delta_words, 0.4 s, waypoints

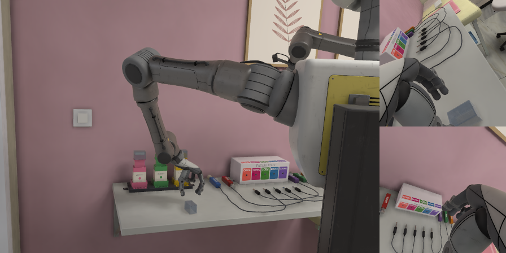R 391 108 1336, 0 100 0, 13 0 99, 104, tips 9 -10 133, 25 112 135, 7 113 135, -11 113 131. L 26 485 1274, 0 100 0, -88 0 -48, 50, tips 13 -18 134, 26 -84 135, 7 -84 135, -11 -44 71. Camera 563, 1 17 99, 100 -5 0

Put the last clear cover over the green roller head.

R right 0 L right 1 down 10 near 7 cw 3 open 1t500501500i500500500m500499500r500500500
